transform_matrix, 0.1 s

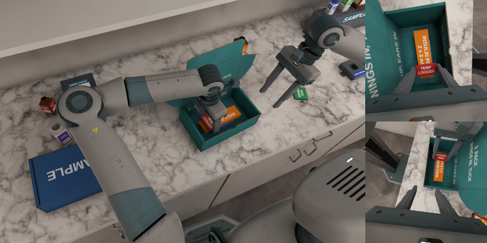R 466 -225 161, -5 34 -94, 99 15 0, 61. L 498 -30 53, 2 -17 -98, -99 -17 0, 69. Base. Camera 86 277 872, 46 -22 -86, -35 -94 5
right matrix: -0.143 0.988 -0.053 0.466 0.929 0.153 0.338 -0.225 0.342 -0.001 -0.940 0.161; gripper: 0.061
left matrix: 0.166 -0.986 0.025 0.498 -0.971 -0.168 -0.172 -0.030 0.173 0.004 -0.985 0.053; gripper: 0.069
base: 0.000 0.000 0.000

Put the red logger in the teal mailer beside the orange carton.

right matrix: -0.094 0.995 -0.036 0.471 0.935 0.101 0.341 -0.248 0.343 -0.002 -0.939 0.151; gripper: 0.101
left matrix: 0.166 -0.986 0.025 0.498 -0.971 -0.168 -0.171 -0.030 0.173 0.004 -0.985 0.053; gripper: 0.083
